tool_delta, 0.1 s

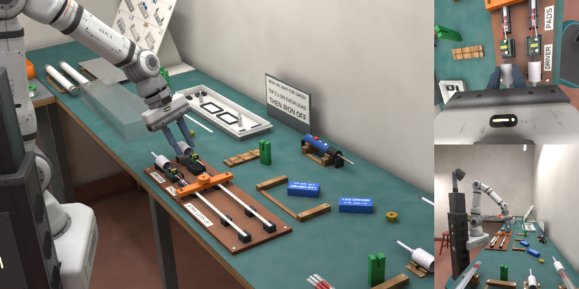R -139 702 1459, 37 92 -16, -84 26 -47, 26. Base. Camera 761, -4 43 90, 100 8 0

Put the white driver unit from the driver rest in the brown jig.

R498500504500500500474 B500500500
